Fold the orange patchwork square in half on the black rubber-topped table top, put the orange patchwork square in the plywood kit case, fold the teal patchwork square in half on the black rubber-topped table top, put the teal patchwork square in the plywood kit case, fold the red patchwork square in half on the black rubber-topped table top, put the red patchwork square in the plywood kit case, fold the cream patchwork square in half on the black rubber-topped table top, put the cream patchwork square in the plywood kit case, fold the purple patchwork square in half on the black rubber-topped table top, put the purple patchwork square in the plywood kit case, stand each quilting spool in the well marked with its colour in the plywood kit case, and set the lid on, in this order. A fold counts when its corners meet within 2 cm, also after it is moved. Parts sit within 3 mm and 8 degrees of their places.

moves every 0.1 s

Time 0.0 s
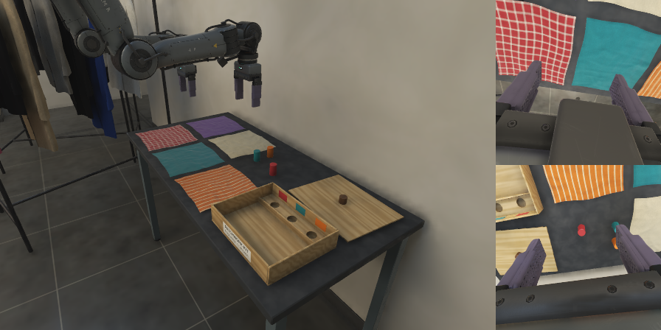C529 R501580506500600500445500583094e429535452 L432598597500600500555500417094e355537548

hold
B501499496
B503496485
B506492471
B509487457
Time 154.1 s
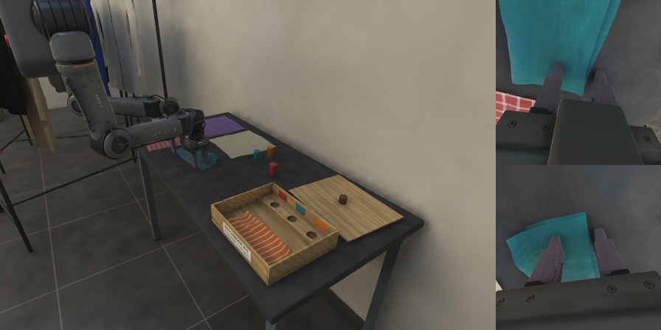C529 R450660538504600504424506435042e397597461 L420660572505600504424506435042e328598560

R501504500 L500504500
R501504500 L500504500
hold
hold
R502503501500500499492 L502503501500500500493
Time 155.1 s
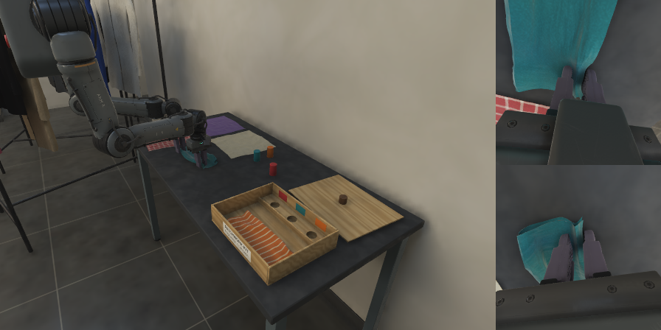C529 R452661539504600504424506435018e399597463 L422661573505600504424506435018e330597560

R505502503501500500491 L504502505
R504502503500500500494 L503501504500500500495
R504502503 L504501505500500500495
R503502502
R502501501 L501501502
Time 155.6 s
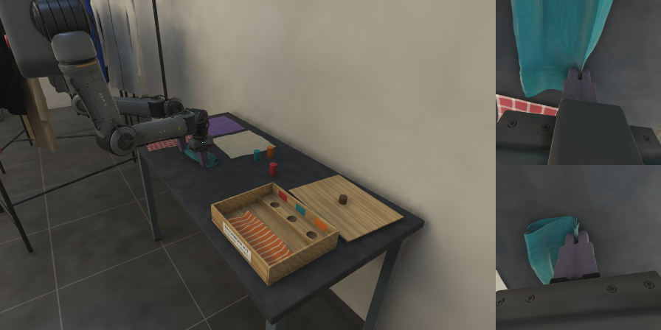C529 R453661541504600504424506435004e400596465 L424661575505600504424506435003e332597560

hold
hold
L500500502
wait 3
R501500500
R501496500e500496499 L499496501e500495501
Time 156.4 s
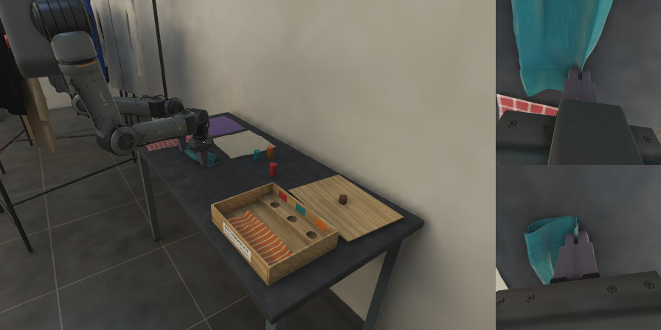C529 R454661541504600504424506435003e400596465 L424661575505600504424506435003e332597560

R501489500e500488499 L499488501e500488501
R501481500e500482499 L500481501e500481501
R501476500500500500495e500480499 L500476501e500479501
R500475499e500480499 L500475501e499479501
R500478499e500480499 L499478500e499480501
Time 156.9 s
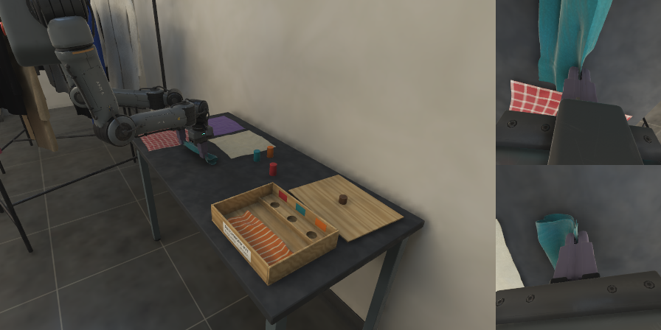C529 R454650541504600504424506435003e400587465 L424650575505600504424506435003e332588560

R500481500e500480499 L499481500e500480501
R500482500e500480499 L499482500e500480500
R501482500e501480499 L500482501e500480500
R501486499e501480499 L500486500e501480500
Re501487499 L500493500e501487500
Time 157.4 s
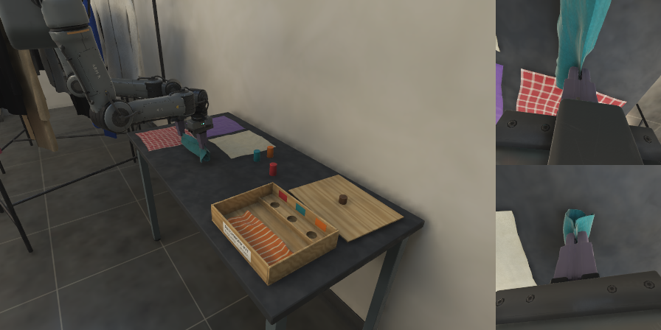C529 R454640541504600504424506435003e400576465 L424640575505600504424506435003e332577560

R500499500
hold
R500499500
hold
hold
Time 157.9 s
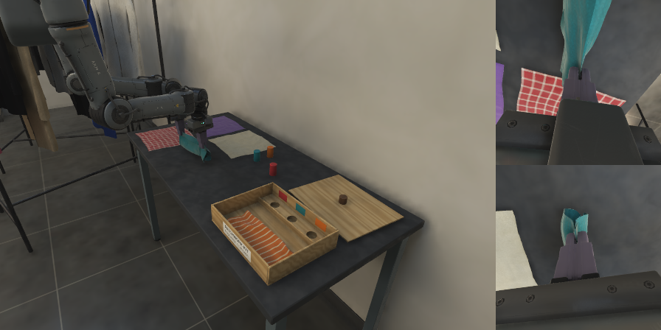C529 R454640541504600504424506435003e400575465 L424640575505600504424506435003e332576560

hold
hold
hold
hold
hold
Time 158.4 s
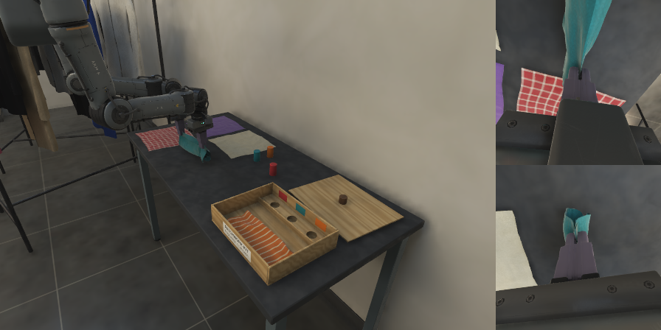C529 R454640541504600504424506435003e400575465 L424640575505600504424506435003e332576560

hold
hold
hold
hold
hold
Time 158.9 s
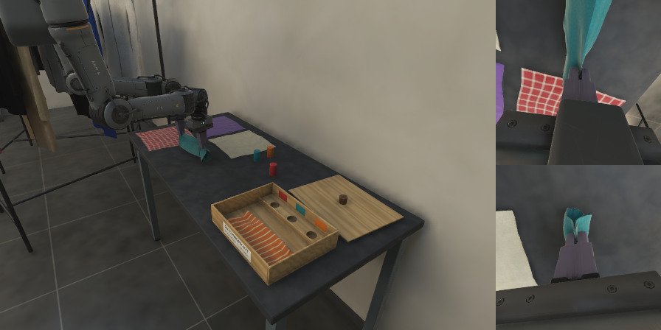C529 R454640541504600504424506435003e400575465 L424640575505600504424506435003e332576560

R506497499500497500500 L502497497500496500500
R511494499500494500500 L504494493500493500500
R516491499499492500500 L506492490500492501500
R517490499499490500500 L506491489499491501500
R519490500499489500500 L507490488499489501500
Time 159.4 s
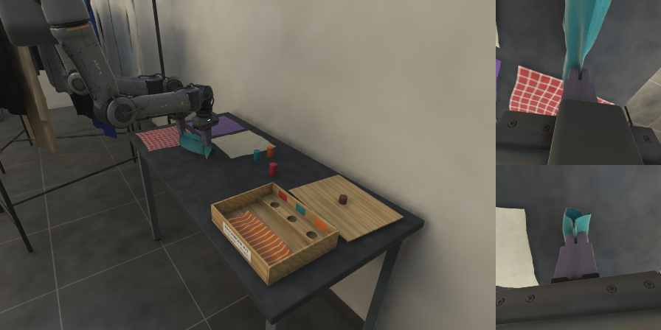C529 R460637541504600504432505427003e403574467 L426637571504600503432505427003e334576560

R519490500499488500500 L508490486499488501500
R521488500499487500500 L509489485499487501500
R521487500499487500500 L510488484499487501500
R521488500498487501500 L510488483499487501500
R520488501498487501500 L510488483499487501500
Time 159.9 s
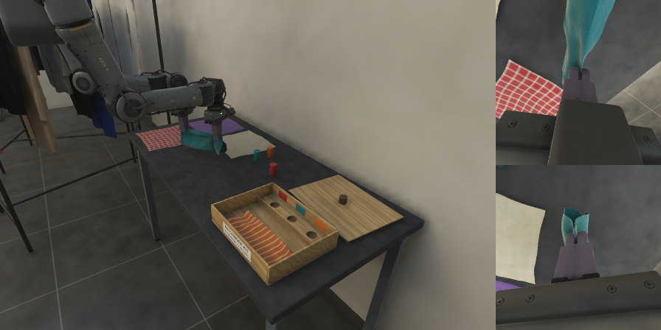C529 R471630541502600502452503412003e410571473 L431631562501600502452503412003e341575559

R519488501499487500500 L511488484499488500500
R518488501499488500500 L511489484499488500500
R516490501499489500500 L510490485499489501500
R515490501499490500500 L510491486499490501500
R512491501499491501500 L508492488499491501500
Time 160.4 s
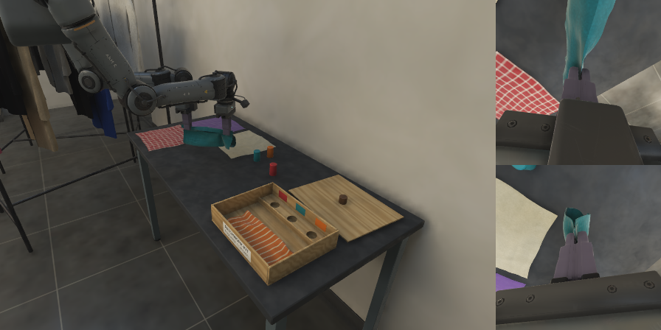C529 R480624541501600500473501404003e417568479 L437625554500600501473501404003e348573558

R509494501500493501500 L507493490500493501500
R505497501500496500500 L504496495500496500500
R502499500
hold
hold
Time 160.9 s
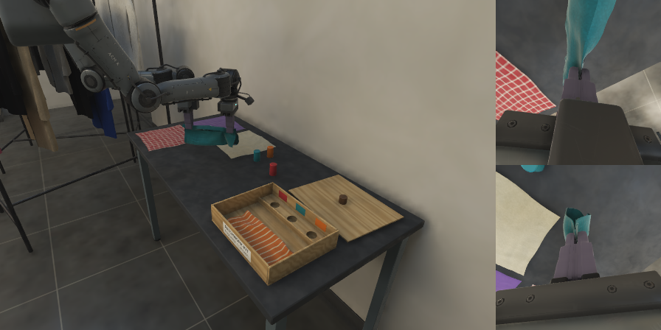C529 R483623542500600500479500402003e420566480 L439623551500600500480500402003e350572557

hold
B502498495
B505494485
B508490473
B511485462
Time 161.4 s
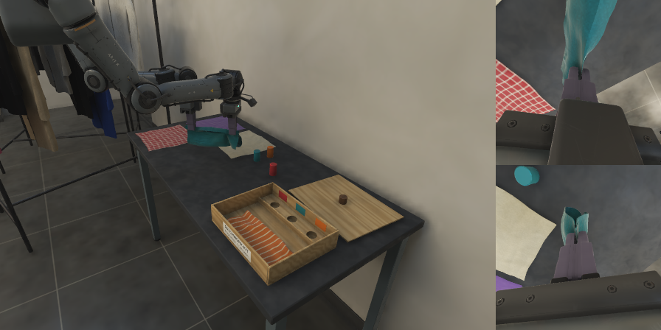C529 R486623537500600500476500403003e421566476 L442623548500600500476500403003e356572556

B514481452
B516478444
B518475437
B519472431
B520471426
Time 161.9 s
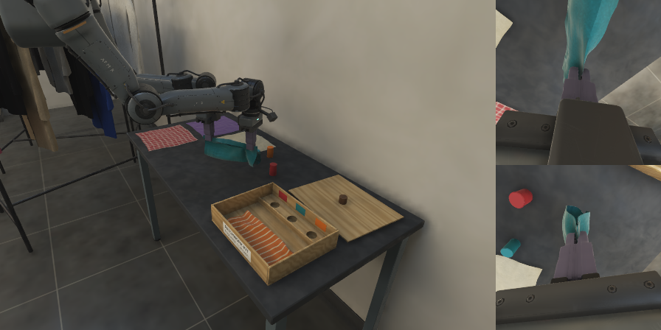C529 R506622496500600500454500411003e429566454 L466623517500600500454500411003e382572546

B521470424
B522469423
B521470424
B520471427
B519473432
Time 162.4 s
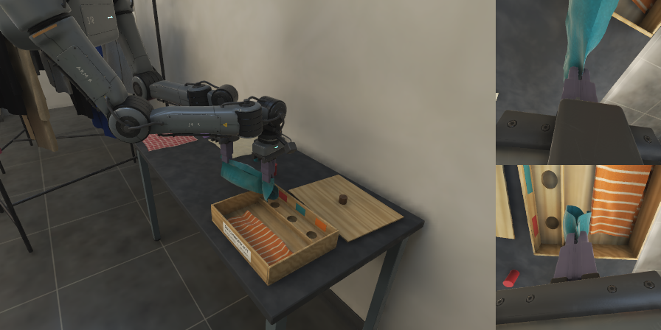C529 R517622441500600500430500428003e430566423 L485623473500600500431500428003e413572525

B518475438
B515478445
B513482454
B510487464
B507491475
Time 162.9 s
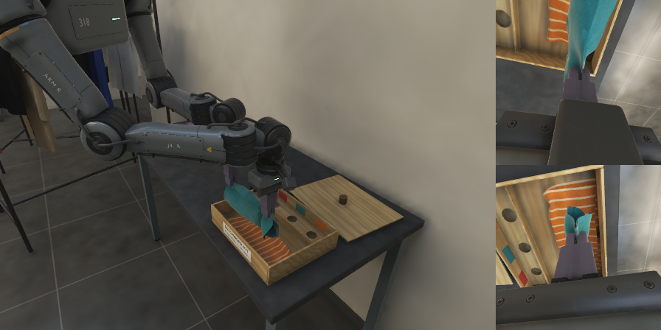C529 R514622403500600500418500443003e426566403 L489623440500600500418500443003e429572506

B504495486
hold
hold
hold
hold
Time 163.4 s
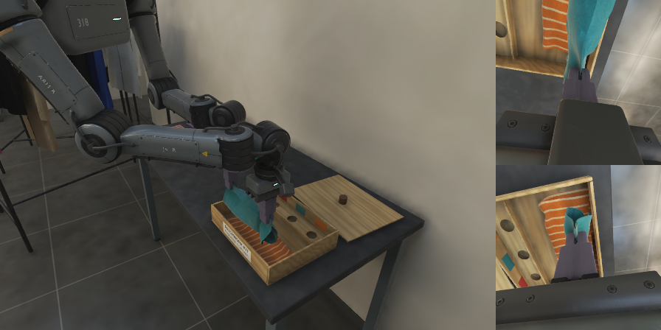C529 R513623399500600500416500445003e425566400 L489623437500600500416500445003e430572504

hold
R500500500
hold
hold
hold
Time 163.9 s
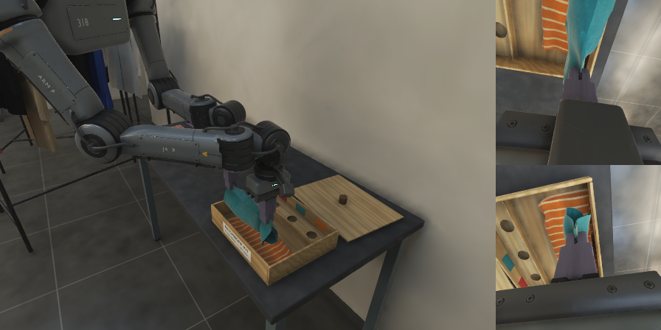C529 R513623399500600500416500445003e425566400 L489623437500600500416500445003e430572504

hold
R500502500 L500502500
R500508500e500508500 L500508500e500508500
R500515500e500517500 L500516500e500517500
R500522500e500521500 L499522501e500521500
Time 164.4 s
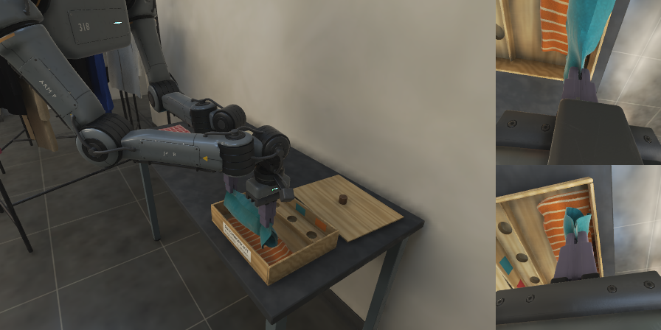C529 R513626399500600500416500445003e425570400 L489627437500600500416500445003e430575504

R500526500e500520498 L500525500e499521499
R500524500e500520498 L501524500e499520499
R500520500e500520500 L500521500e500520500
R500518500e500520501 L500518500e500520500
R500514500e500520502 L500514500e502520501
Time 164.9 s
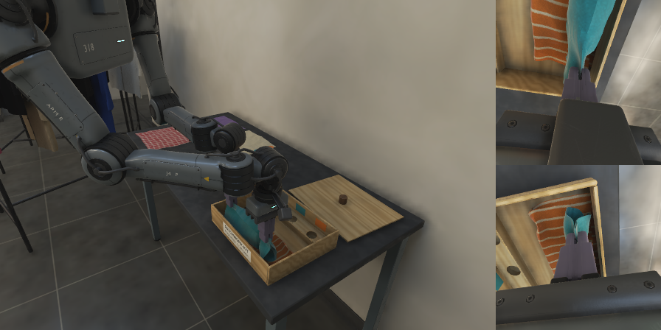C529 R513639399500600500416500445003e425581400 L489639437500600500416500445003e430587503

R500507500e500513502 Le502513501
hold
hold
hold
hold
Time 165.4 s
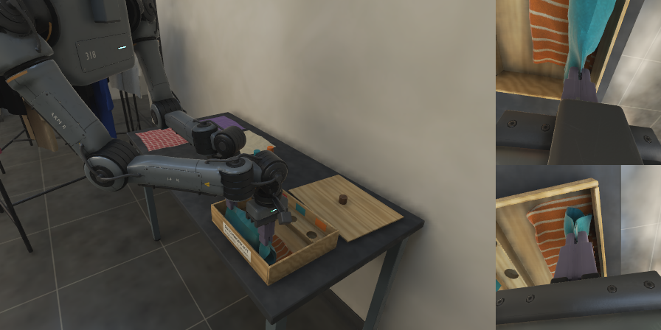C529 R513641399500600500416500445003e425584400 L489641437500600500416500445003e431590504

R502505501 L499506501
R504510503500499500500 L500511502
R506511505 L504512504
R509511506500500500500 L509510507
R512509507 L512509508
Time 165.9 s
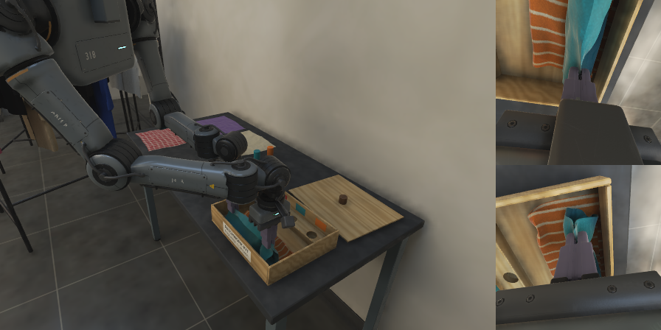C529 R516645401500600500417500445003e428582399 L491645439500600500416500445003e430590503

R514508508 L514508509
R514508509 L514508509
R514508509 L514507509
R514507509 L513507509
R514506509 L513507509
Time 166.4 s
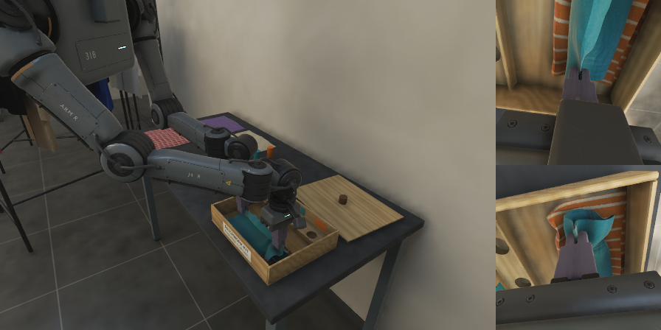C529 R523650406500600500417500445003e437576398 L499650444500600500416500445003e431589502

R513506509 L513507509
R513506508 L512507509
R511505507 L511506508
R509504506 L509504506
R509504506 L508504505
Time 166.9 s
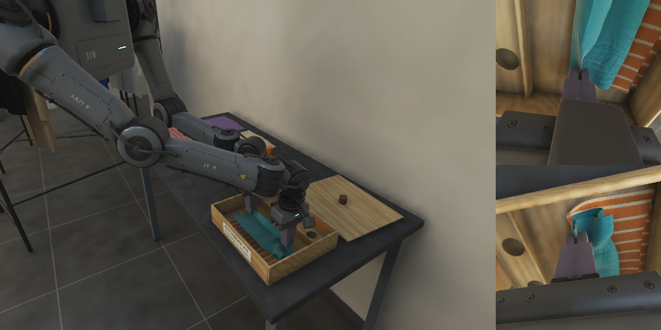C529 R530653410500600500417500445003e446568401 L505653448500600500416500445003e434588502

R508504505 L508504505
R505502502 L505502504
L501500501
R499500500
hold
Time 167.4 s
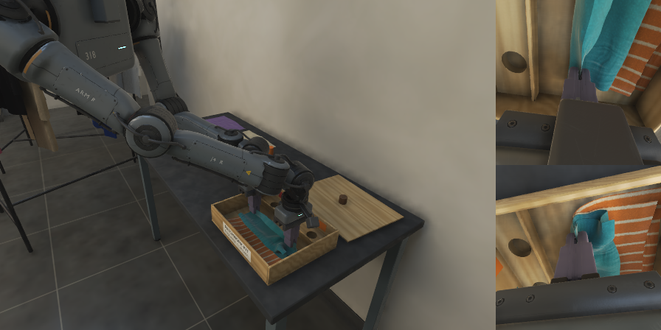C529 R532654412500600500417500445003e450564402 L507654449500600500416500445003e435588502

hold
hold
R501500501500500500511 L501500501500500500511
R503499501500500500525 L502499502500500500525
R504498502 L504498503
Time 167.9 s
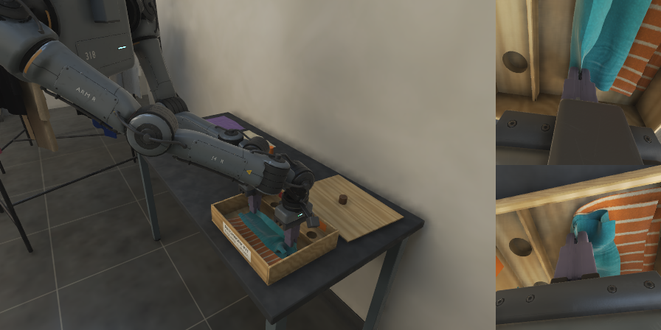C529 R532654412500600500417500445003e451563402 L507654450500600500416500445003e435588502

R504497502500500500533 L504496503500500500533
R503495502 L503495502
R503493502 L503493501
R502491502 L503491502
R502487502 L502488502
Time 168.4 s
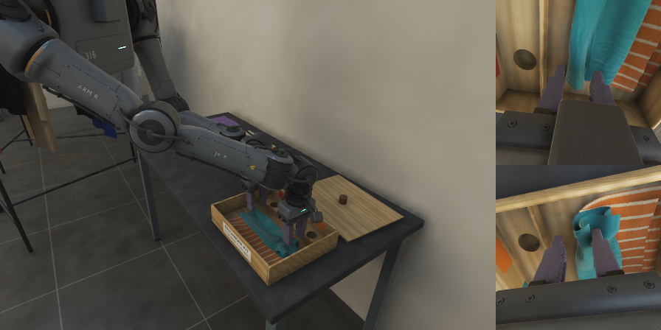C529 R534650413500600500417500444036e451562403 L509650451500600500416500445036e436588502

R500485500 L501484500
R499484499 L499483499
R497486498 L497485498
R497488498 L496489498
R497494499 L497494498
